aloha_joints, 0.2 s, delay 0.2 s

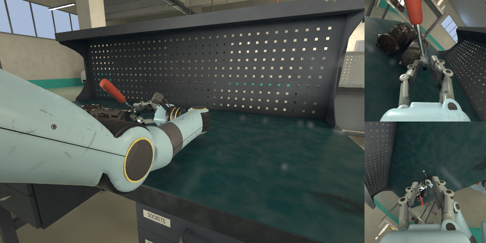R joints 109 -11 30 23 -107 -108, 700 -24 371, 28 40 -87, -69 -55 -47, 34. L joints 59 -1 40 -91 -91 -50, 658 456 71, 0 100 0, 76 0 65, 26. Torso joints 274. Head 26 16. Camera 166 41 214, 87 42 -27, 44 -90 0
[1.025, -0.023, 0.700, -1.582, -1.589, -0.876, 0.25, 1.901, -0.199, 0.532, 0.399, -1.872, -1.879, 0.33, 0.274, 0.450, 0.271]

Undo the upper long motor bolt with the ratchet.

[1.034, -0.022, 0.682, -1.583, -1.588, -0.022, 0.17, 1.900, -0.199, 0.535, 0.399, -1.873, -1.879, 0.33, 0.274, 0.450, 0.272]
